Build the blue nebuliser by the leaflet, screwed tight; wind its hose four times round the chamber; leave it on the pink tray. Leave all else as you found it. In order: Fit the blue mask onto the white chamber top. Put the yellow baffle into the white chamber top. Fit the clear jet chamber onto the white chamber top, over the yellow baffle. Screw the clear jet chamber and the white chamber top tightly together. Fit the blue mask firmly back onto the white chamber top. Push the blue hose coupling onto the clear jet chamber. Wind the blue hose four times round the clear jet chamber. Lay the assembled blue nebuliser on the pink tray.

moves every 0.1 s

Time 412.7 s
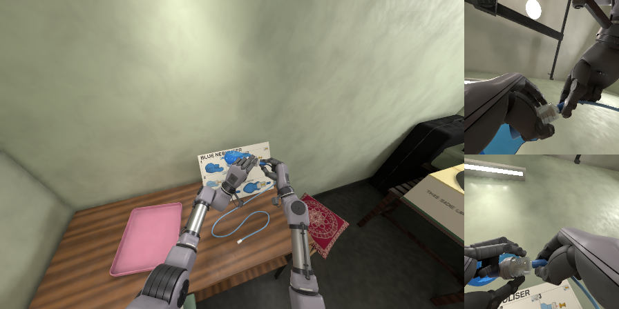C540 R533616374435514575541424550000t513538624i521554626m505546623r488543555l472540551e547643247 L522612373561485578485594530035t515486625i522437626m505436625r489460566l473462559e458628272 E506540

Lm500504501
Lm500505500
Lm500506500
Lm500504500
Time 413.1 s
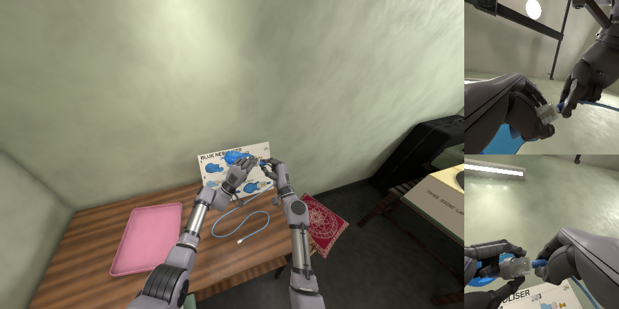C540 R533616374435514575541424550000t513538624i521554626m505546623r488543555l472540551e547643247 L522612373561485578485594530033t515486625i522436626m505441626r489460566l473462559e458628272 E506540

Lt501477496i499510497m500508495r500500498l500500499
Lt503460489i499518494m500515491r500500497l500500497
Lt505451481i498522491m500521487r500500497
Lr500500497l500500498
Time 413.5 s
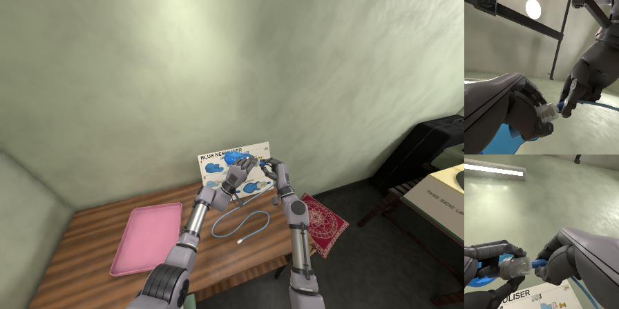C540 R533616374435514575541424550000t513538624i521554626m505546623r488543555l472540551e547643247 L522612373561485578485594530027t515482624i522438625m505442625r489460564l473462557e458628272 E506540

Lt505453481i498524490m500522487r500500497l500500498
Rt504518494i499487495m500496498 Ll500500498
Rt504521492i499485494m500494497 Lr500500497l500500498
Rt503515495i499489496m500497499 Lm500523487l500499498
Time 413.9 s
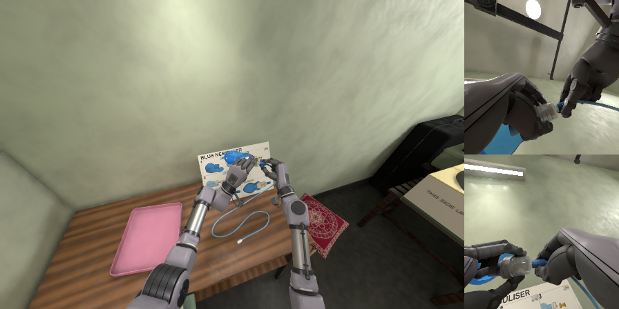C540 R533616374435514575541424550000t514538624i521554626m505546623r488543555l472540551e547643247 L522612373561485578485594530027t514481624i522438625m505442625r489460560l473462554e458628272 E506540

hold
Ri499488496 Li498525489r500499498l500499498
Rm500497498
Rt503513495i499490496m500498498r500500501
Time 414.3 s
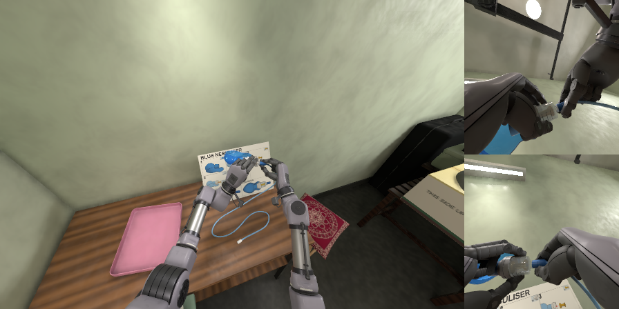C540 R533616374435514575541424550000t514538624i521554627m505546623r488543555l472540551e547643247 L522612373561485578485594530027t514481624i522437625m505441626r488459557l472461552e458628272 E506540

Rt502502498i500502499m500509501r500498504l500499503 Lt507455482r500499498l500499499
Rt502487501i501515500m500523503r500499505l500499505
Rt501480501i502520500m500527503r500497507l500500506
Rt501479501i502519499m500521501r500499507l500499505
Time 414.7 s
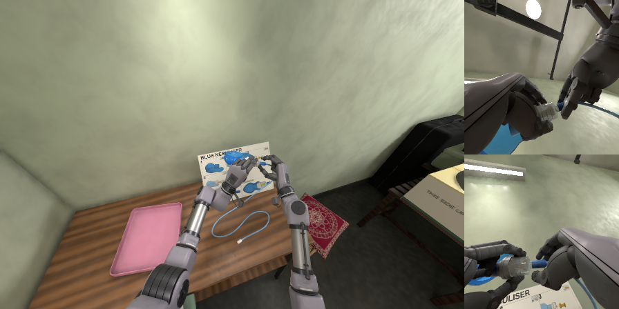C540 R533616374435514575541424550031t515523625i523570626m505570626r489540562l473539556e547643247 L522612373561485578485594530026t514481624i522437625m505442626r488458556l472460551e458628272 E506540

Rt500489500i501510499r500499507l500499504
Rt500497500r500500506
Rr500500505l500499501
Rr500500503
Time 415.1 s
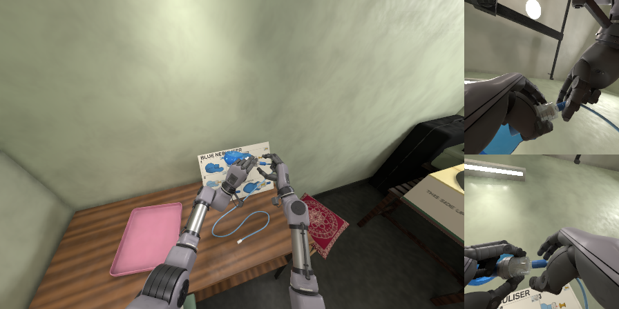C540 R533616374435514575541424550044t515517625i523576625m505576625r489540569l473538560e547643247 L522612373561485578485594530026t514481624i522437625m505442626r488458556l472460551e458628272 E506540

Rr500500501
R503498496
R511493487r500500499
R518489479r500500498
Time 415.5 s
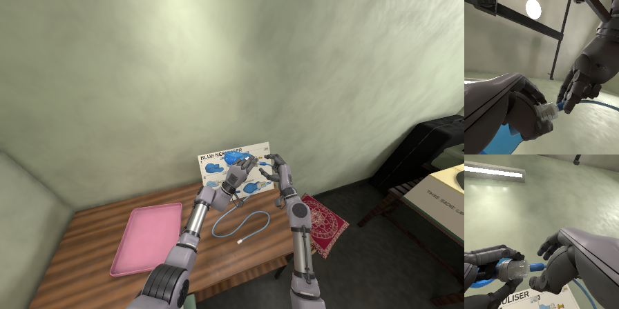C540 R535614371435514575541424550044t515517625i523576625m505576625r489540569l473537559e547645246 L522612373561485578485594530026t514481624i522437625m505442626r488458556l472460551e458628272 E506540

R521487475r500500497
R520487476500500498500 L500500500500501500500
R515489481500499494500 L500500499499504502500
R509491487501497488500 L499500498498506503500
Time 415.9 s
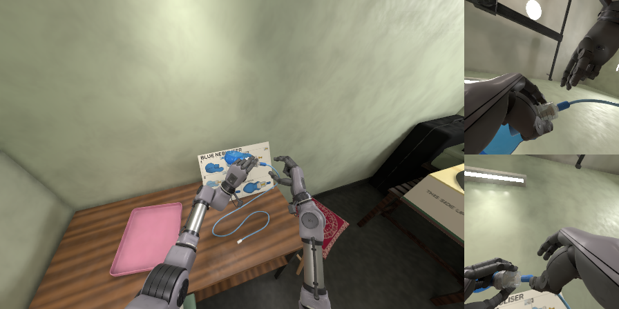C540 R543609362436518574536422551044t515517625i523576625m505576625r489540566l473537559e551649240 L522612373564487576484594530026t514481624i522437625m505442626r488458556l472460551e457628272 E506540

R501495495502495481500 L498499497498506504500
R494498501503494475500 L498500497498506504500
R489500504505492471500 L499500498497507504500
R488501504507491469500 L499500498497507504500
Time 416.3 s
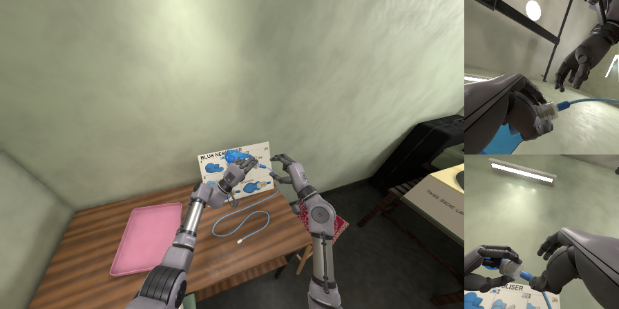C540 R540610362439537570501412548044t515517625i523576625m505576625r489540566l473537559e556646243 L522613371571493570482594528026t514481624i522437625m505442626r488458556l472460551e456630271 E506540

R490502502510489468500 L499499498498507504500
R492502500511488469500 L499500497498507504500
R493502499513487470500 L498500497497507504500
R494501498515487471500 L498500497497507504500
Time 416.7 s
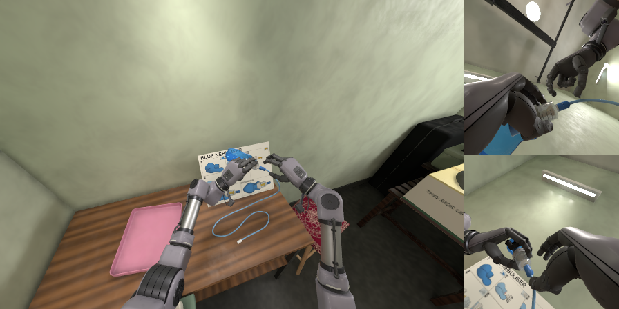C540 R537611362448550569456415529044t515517625i523576625m505576625r489540566l473537559e562640250 L521613370578500563479594526026t515481624i522437625m505442626r488458556l472460551e454629272 E506540

R497501496517486474500 L499500498498507504500
R498500495518485476500 L499500498498507504500
R500499494520484476500 L499500498498507504500
R501499492521484478500 L499500498497507505500
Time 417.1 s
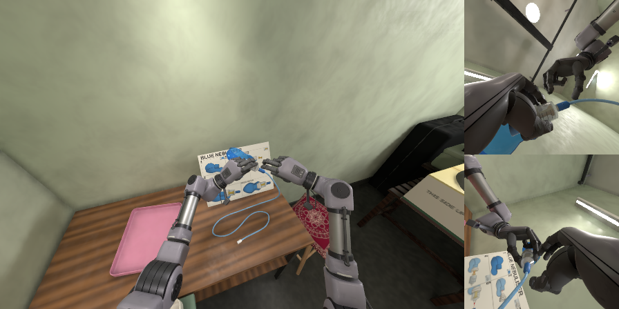C540 R536611360451549572426433496044t515517625i523576625m505576625r489540566l473537559e567634255 L521613369583506555477594526026t515481624i522437625m505442626r488458556l472460551e453627274 E506540

R502499491522483480500 L499499497498507504500
R503498491524482482500 L499500497498507504500
R504497490525482483500 L499500498498506504500
R505498489525482485500 L499499498497506504500
